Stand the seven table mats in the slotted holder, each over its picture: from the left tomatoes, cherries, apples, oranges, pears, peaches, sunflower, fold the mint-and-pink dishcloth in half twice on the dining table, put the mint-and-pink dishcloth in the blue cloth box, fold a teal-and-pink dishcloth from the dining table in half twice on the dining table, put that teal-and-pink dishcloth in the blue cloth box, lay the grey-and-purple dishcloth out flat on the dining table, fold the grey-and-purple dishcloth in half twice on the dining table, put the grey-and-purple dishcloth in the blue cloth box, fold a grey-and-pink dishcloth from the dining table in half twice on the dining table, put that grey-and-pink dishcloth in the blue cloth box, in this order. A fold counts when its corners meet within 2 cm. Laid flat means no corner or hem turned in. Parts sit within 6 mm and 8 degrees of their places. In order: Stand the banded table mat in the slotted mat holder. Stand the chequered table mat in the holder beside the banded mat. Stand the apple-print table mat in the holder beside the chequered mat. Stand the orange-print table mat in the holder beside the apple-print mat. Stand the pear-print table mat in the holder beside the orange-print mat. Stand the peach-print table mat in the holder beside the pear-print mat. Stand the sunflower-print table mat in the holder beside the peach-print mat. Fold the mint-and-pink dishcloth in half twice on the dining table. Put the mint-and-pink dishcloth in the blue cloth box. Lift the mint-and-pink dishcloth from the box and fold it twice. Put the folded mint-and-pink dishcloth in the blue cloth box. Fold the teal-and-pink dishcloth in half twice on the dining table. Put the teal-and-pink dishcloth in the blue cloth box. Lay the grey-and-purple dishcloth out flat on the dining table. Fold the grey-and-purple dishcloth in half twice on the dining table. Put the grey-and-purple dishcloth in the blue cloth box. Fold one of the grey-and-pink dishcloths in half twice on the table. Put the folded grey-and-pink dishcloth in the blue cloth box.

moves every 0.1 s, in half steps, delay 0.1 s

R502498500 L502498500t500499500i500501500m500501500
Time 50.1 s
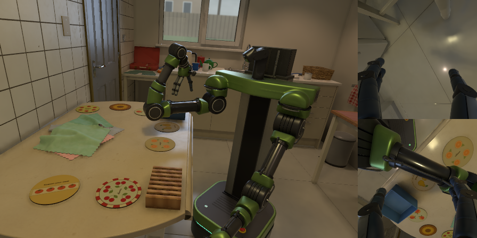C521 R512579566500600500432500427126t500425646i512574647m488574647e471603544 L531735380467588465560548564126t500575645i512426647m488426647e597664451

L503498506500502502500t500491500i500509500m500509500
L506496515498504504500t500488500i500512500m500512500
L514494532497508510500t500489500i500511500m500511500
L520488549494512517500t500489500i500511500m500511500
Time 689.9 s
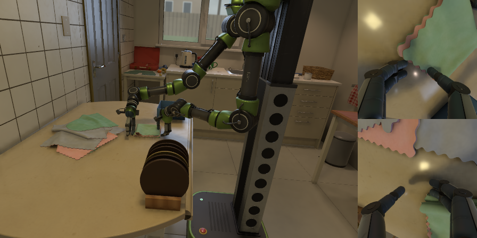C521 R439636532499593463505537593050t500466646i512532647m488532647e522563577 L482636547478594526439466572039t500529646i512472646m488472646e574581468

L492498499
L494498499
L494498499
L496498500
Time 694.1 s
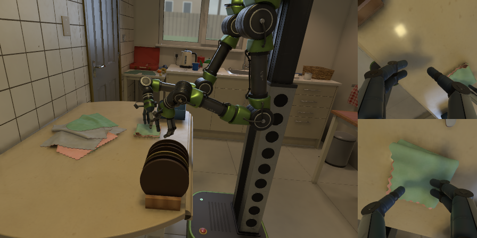C521 R463629552501600500459500591051t500466646i512533647m488533647e542574577 L488610487489599509426486566039t500529646i512472646m488472646e590579472

R502520500
R502522500
R502524500
R502524500
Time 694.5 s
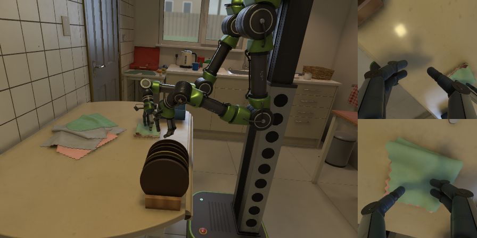C521 R464633552501600500459500591051t500466646i512533647m488533647e542574577 L488610487489599509426486566039t500529646i512472646m488472646e590579472

R502522500
R502518500
R502512500
R502508500
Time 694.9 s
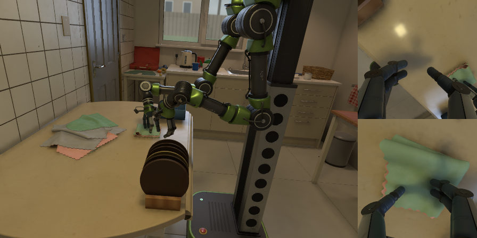C521 R464636552501600500459500591051t500466646i512533647m488533647e542574577 L488610487489599509426486566039t500529646i512472646m488472646e590579472

R502506500m500499500
hold
R502504500
R502504500
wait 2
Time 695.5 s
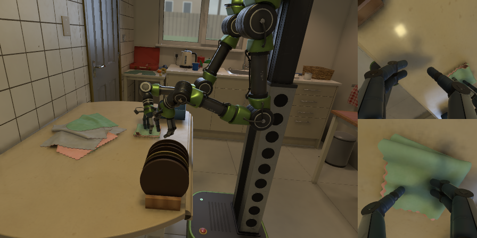C521 R463637552500600500459500591051t500466646i512533646m488533646e542574577 L488610487489599509426486566039t500529646i512472646m488472646e590579472

R502504502500504500500
R504504502500508500500
R503502506500516500500
R505502511500522500500
R506502515500530500500
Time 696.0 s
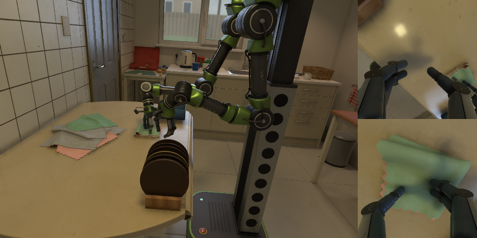C521 R464637552500600501466500594050t500465646i512532646m488532646e543575578 L488610486489599509426486566039t500529646i512472646m488472646e590579472

R506502519500536500500t500501500
R506502521500538500500i500501501
R506502521500540500500m500501501
R506502521500540500500
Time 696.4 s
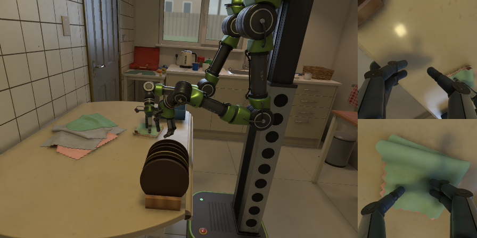C521 R464637556501600501489500599050t500465646i512532647m488532647e547576579 L488610486489599509426486566039t500529646i512472646m488472646e590579472

R506504521500540500500
R505504523500540500500i500502500
R505502523500540500500m500502500
R507502523500540500500i500503500
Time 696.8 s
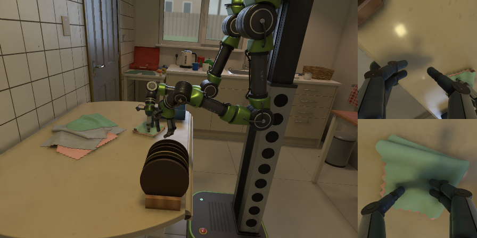C521 R465637558501600500510500600049t500465646i512532647m488532647e552578580 L488610486489599509426486566039t500529646i512472646m488472646e590579472

R505502525500538502500t500502499m500503500
R505504525500540502500
R505502525500540500500
R507502525500540500500t500501500
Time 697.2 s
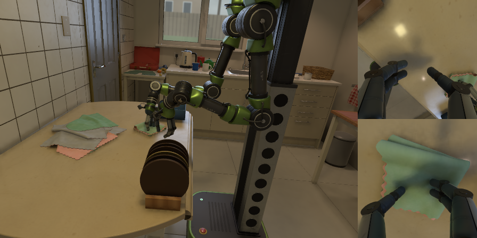C521 R465637563501600500535500594049t500467645i512533646m488533646e557579581 L488610486489599509426486566039t500529646i512472646m488472646e590579472

R507502525500540500500i500503501
R507502527502540500500t500500501
R505502527502540500500
R505502527500538500500m500503501
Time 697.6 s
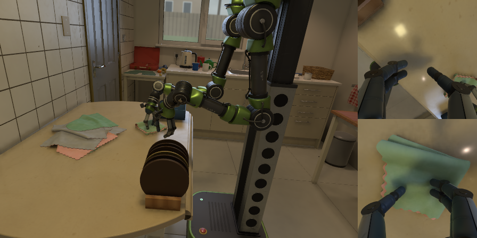C521 R466637566501600501553499585050t500467645i512533647m488533646e561580581 L488610486489599509426486566039t500529646i512472646m488472646e590579472

R505502527500538502500
R507502527500540502500
R507502527500540500500t500499500i500501500
R507502529500540500500
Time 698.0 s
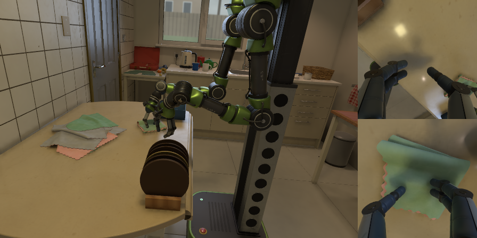C521 R466636571500600500571500571050t500467646i512534647m488533647e565580582 L488610486489599509426486566039t500529646i512472646m488472646e590579472

R507504529500540500500m500502500
R507502529502540500500
R506502531502540500500
R506502531502538500500
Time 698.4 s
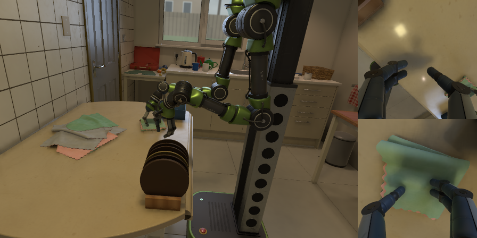C521 R467636575501600500585499552050t500466646i512533647m488533647e568581582 L488610486489599509426486566039t500529646i512472646m488472646e590579472

R506502531500538500500
R506502533500532502500
R506502533500526502500
R506502531502516500500
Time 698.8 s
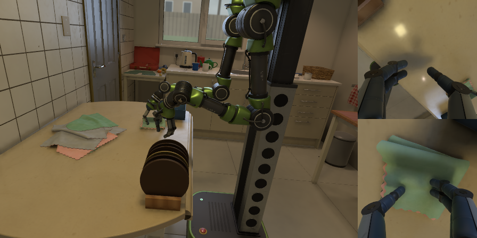C521 R467636580500600500594500535050t500466646i512533647m488533647e570581582 L488610486489599509426486566039t500529646i512472646m488472646e590579472

R507502525i500501500
hold
R505502509500502500500
Rt500499500
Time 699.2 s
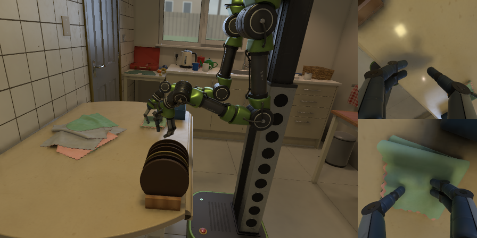C521 R468637584501600500595499531050t500466646i512533647m488533647e570581582 L488610486489599509426486566039t500529646i512472646m488472646e590579472

hold
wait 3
B498500500
R502502500 B496500500
B494500500
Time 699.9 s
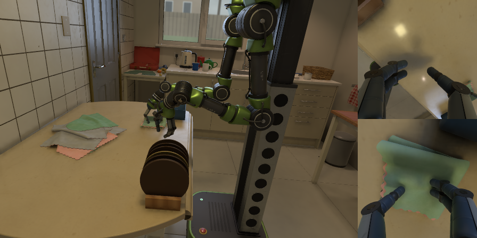C521 R468637584500600500595499531051t500465645i512533646m488533646e571581582 L488610486490599509426486566039t500529646i512472646m488472646e591579472

B493500500
B492500500
B491500500
Rt500501500 B490500500
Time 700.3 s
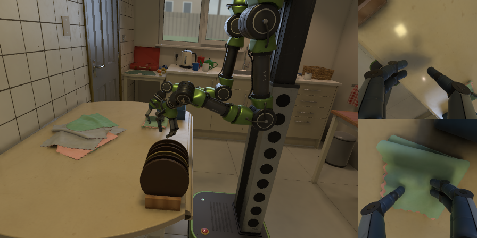C521 R472636584500600501595499531051t500465645i512533646m488533646e575581582 L492610486489599509426486566039t500529646i512472646m488472646e594579472

B490500500
Rm500503501 B490500500
B489500500
Ri500501500 B489500500
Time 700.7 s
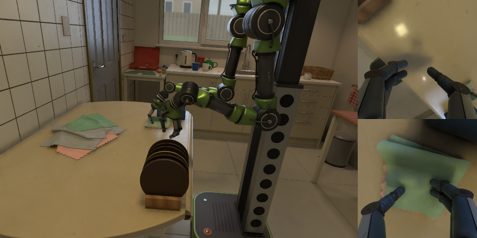C521 R476636583500600501595499531050t500466645i512533647m488533647e579581582 L495610486489599509426486566039t500529646i512472646m488472646e598579471

B490500500
B491500500
Ri500500501 B491500500
B492500500
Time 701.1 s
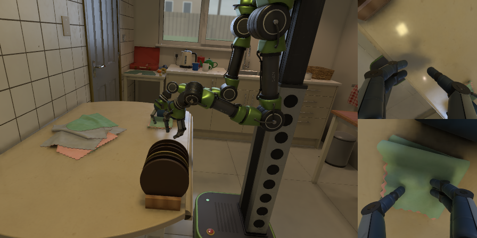C521 R480636583500600501595499531050t500466645i512533647m488533647e583581581 L500610486489599509426486566039t500529646i512472646m488472646e602579471

B494500500
Rm500502500 B495500500
hold
Ri500501499 B498500500
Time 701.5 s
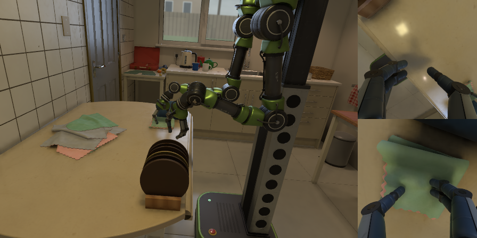C521 R482636583500600501595499531050t500466645i512533647m488533647e585581581 L502610486489599509426486566039t500529646i512472646m488472646e605579471

hold
B499500500
B498500500
B496500500
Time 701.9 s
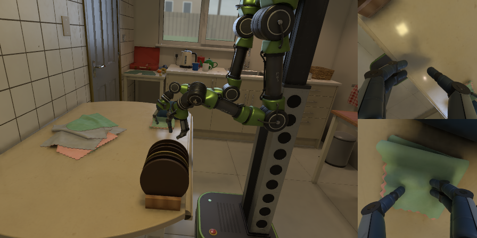C521 R483637583500600501595499531050t500466645i512533646m488533647e586581581 L502610486489599509426486566039t500529646i512472646m488472646e605579471

B494500500
B493500500
Ri500501501 B493500500
B492500500
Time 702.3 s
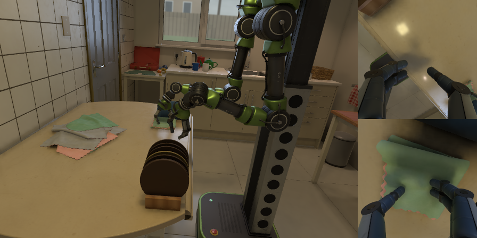C521 R486636583500600501595500531050t500466645i512533646m488533647e588581581 L506610485489599509426486566039t500529646i512472646m488472646e608579471

B491500500
B490500500
B490500500
B489500500
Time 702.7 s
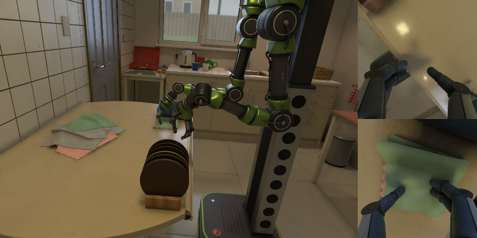C521 R489636582500600501595499531050t500466645i512533647m488533647e592581581 L509610485489599509426486566039t500529646i512472646m488472646e612579471

B489500500
B489500500
B489500500
B490500500
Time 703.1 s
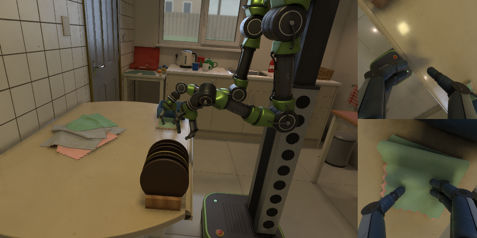C521 R494636582500600501595499531050t500466645i512533647m488533647e597581580 L513610485489599509426486566039t500529646i512472646m488472646e616579470

B491500500
B491500500
B491500500
B493500500
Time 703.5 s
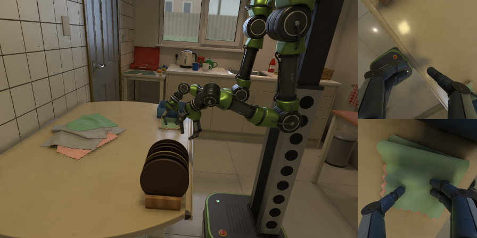C521 R497637582500600501595499531050t500466645i512533647m488533647e601581580 L517610485489599509426486566039t500529646i512472646m488472646e620579470

B494500500
Rm500502501 B495500499
Ri500502500 B496500499
hold
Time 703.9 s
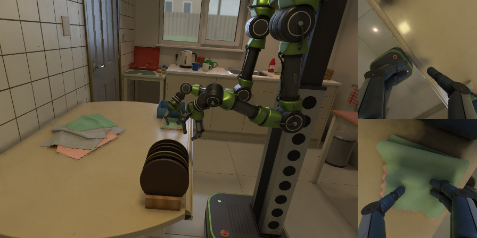C521 R500636582500600501595499531050t500466645i512533647m488533647e603581580 L520610484489599509426486566039t500529646i512472646m488472646e622579470

B498500501
B489500500
Ri500501500m500502500 B475500500
B465500500
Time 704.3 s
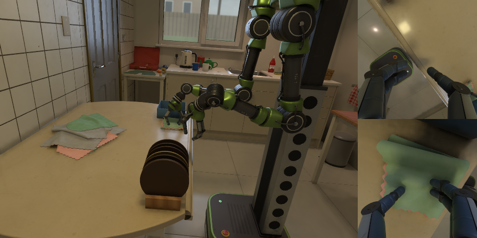C521 R502637582501600501595499531050t500466645i512533646m488532647e608581580 L522610484490599509426486566039t500529646i512472646m488472646e627579470

B466500500
Rm500503500 B478500500
hold
Ri500499500m500501500
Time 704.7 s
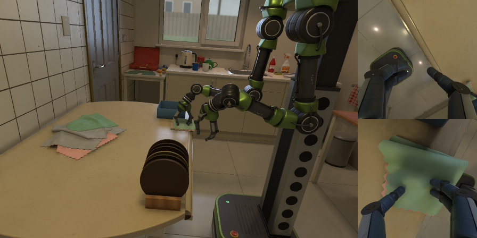C521 R517636580500600501595500531051t500466645i512534647m488534647e618581579 L537609483488599509426485566039t500529646i512472646m488472646e637579469

Ri500499500m500499500
Rm500498500
Rt500498500m500497500 L510496499
Ri500498500
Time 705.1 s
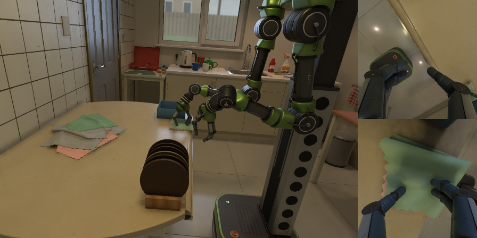C521 R514636581501600501595499531050t500467645i512534647m488534647e617581579 L533610483490599509426486566039t500529646i512472646m488472646e636579469

Rm500497500
hold
hold
Rt500500501
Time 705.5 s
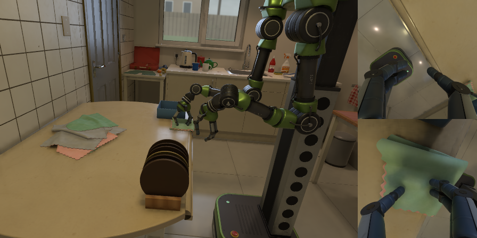C521 R515637581501600500595499531050t500466645i512532646m488532647e617581579 L534610483489599509426486566039t500529646i512472646m488472646e636579469

hold
Rm500499500
R502498500
R502494500
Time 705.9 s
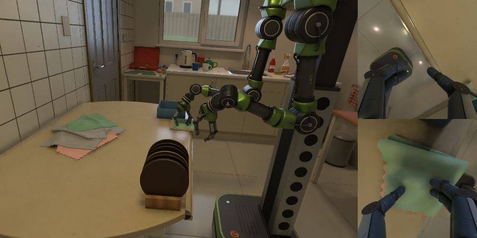C521 R515637581501600500595499531050t500466646i512533646m488533647e617581579 L534610483489599509426486566039t500529646i512472646m488472646e636579469

R504488500
R506480499
R512472497500502502500m500501500
R525470495497506510500t500500499m500501500
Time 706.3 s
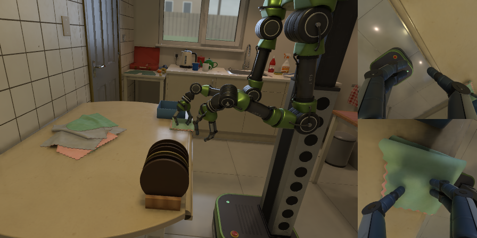C521 R515634581501600500595499531050t500465646i512533646m488532647e618581579 L534610483489599509426486566039t500529646i512472646m488472646e637579469

R539474495496510516500
R553480492495514524500
R560488491495518528500
R560498491492518531500
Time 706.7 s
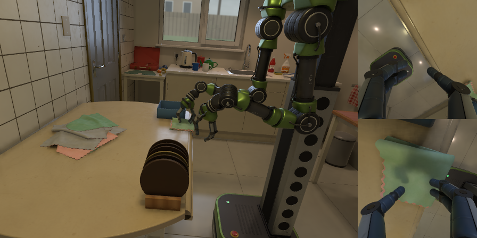C521 R522630579489599498597512523050t500466645i512533646m488533647e632581578 L534610483489599509426486566039t500529646i512472646m488472646e637579469

R553506494492520535500
R543514497493518537500
R534520500495518538500
R526524501495516538500
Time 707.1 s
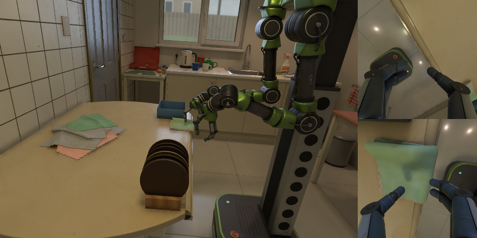C521 R529631578470595497595530513050t500466645i512533646m488533647e650577577 L534610483489599509426486566039t500529646i512472646m488472646e636579469

R520526502496512536500
R510524501496508530500
R503520504499504524500
R498516504500502518500
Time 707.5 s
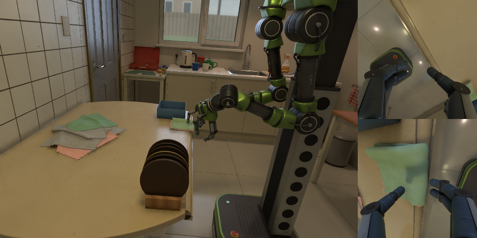C521 R531635579452588497587548506050t500466645i512533646m488533647e657575576 L534610483489599509426486566039t500529646i512472646m488472646e636579469

R500512504
R500506502499502506500
hold
hold
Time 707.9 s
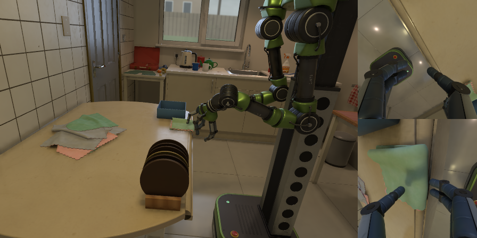C521 R531637579446584497584554505050t500466645i512533646m488533647e658574576 L534610483489599509426486566039t500529646i512472646m488472646e636579469

hold
Ri500499500m500499500
R502506504t500509500i500491500m500491500
R503510510500500502500t500503500i500498500m500498500
R503514510t500511497i500491498m500491498
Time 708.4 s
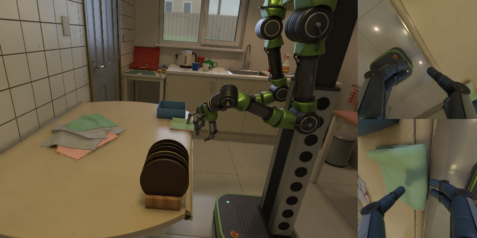C521 R531638580446584497584554505041t500470645i512528647m488528647e658574576 L534610483489599509426486566039t500529646i512472646m488472646e636579469

R499510508t500505500i500495500m500495500
R496508503
R492504501t500501502i500498501m500497501
R494502501t500505499i500496499m500495499
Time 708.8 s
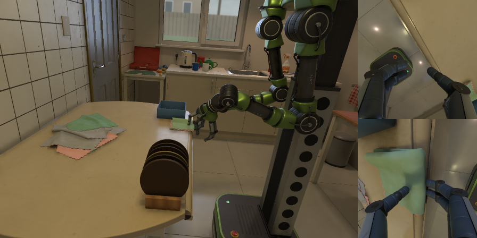C521 R531640581445584497584555505031t500475645i512523646m488524646e657575575 L534610483489599509426486566039t500529646i512472646m488472646e636579469

R496500500t500516494i500487496m500487496
R498500500t500523491i500482494m500482494
Rt500515495i500488497m500488497
Rt500504500i500496500m500496500
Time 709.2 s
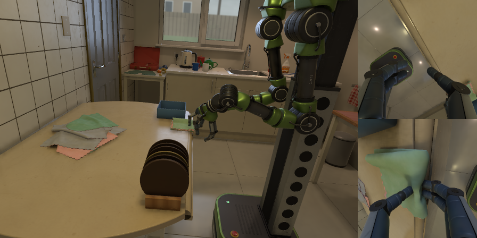C521 R530640581445584497584555505005t500489641i512512644m488512644e656575575 L534610483489599509426486566039t500529646i512472646m488472646e636579469

Rt500500502i500499501m500499501
Rt500498502i500500501m500500501
Rt500498502i500500501m500501501
Rt500497502i500500501
Rt500497502i500500501m500501501
hold
Rt500498501
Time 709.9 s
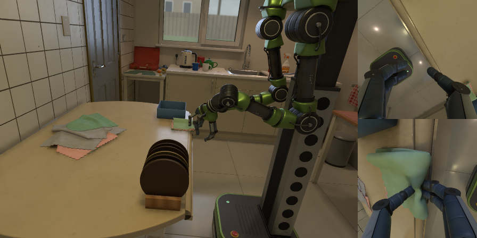C521 R530640581445584497584555505011t500486644i512514646m488514646e656575575 L534610483489599509426486566039t500529646i512472646m488472646e636579469

Rt500499501m500499500
Rt500506498i500494498m500494498
R500500500t500514494i500488495m500488495
R500498500t500520490i500483493m500484493
R500494500
R498486500
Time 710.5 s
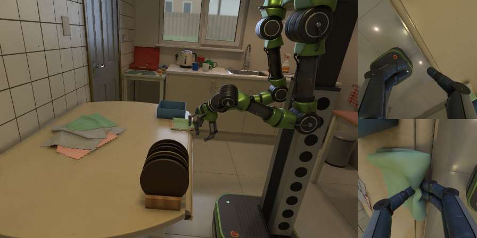C521 R530639581445584497584555505003t500489643i512510645m488510644e656575575 L534610483489599509426486566039t500529646i512472646m488472646e636579469

R496478502498500498500
R494464499t500517492
R494454501500500496500
R490444501500500496500
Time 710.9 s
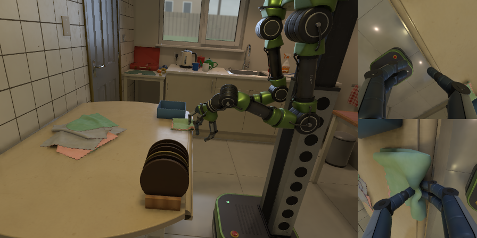C521 R529635581446584497584554505003t500490643i512510645m488510644e657575575 L534610483489599509426486566039t500529646i512472646m488472646e636579469

R488440503501500494500m500487495
R483432504501500494500
R481426506501500494500
R477420507501500494500m500486494
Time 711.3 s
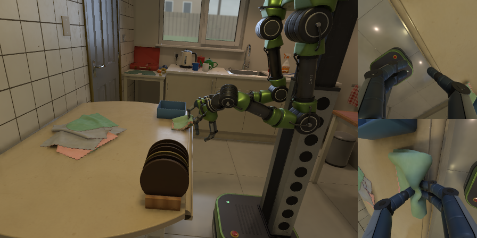C521 R526623581450586497586551505003t500490643i512510645m488510645e655576575 L534610483489599509426486566039t500529646i512472646m488472646e636579469

R477418509501500492500i500486494
R474420513501500492500
R471422521501500492500
R466428530499500494500
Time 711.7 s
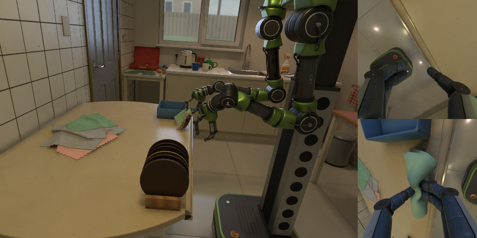C521 R522611583453588497588547505003t500490643i512510645m488509645e648578575 L534610483489599509426486566039t500529646i512472646m488472646e636579469

R461432540499500494500
R458438549501500494500
R457444557501500494500
R456450561501500494500
